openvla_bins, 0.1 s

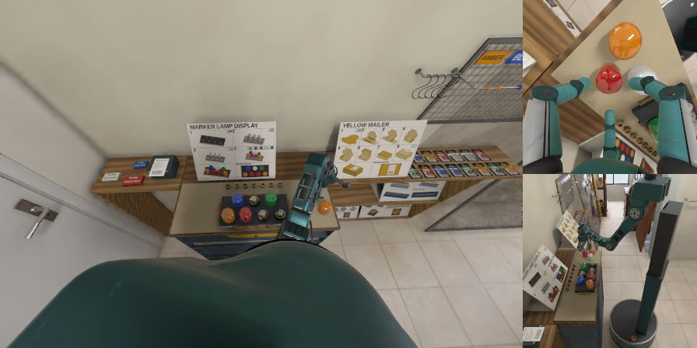R 255 69 801, -1 57 82, -92 32 -24, 66, tips 0 -41 152, 36 21 152, -36 21 152. Base. Head 25 55. Camera 801, 0 -57 -82

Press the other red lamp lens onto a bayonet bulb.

128 128 128 129 128 129 114 128 128 128 128 128 128 128 128 128 128 128 128 128 128
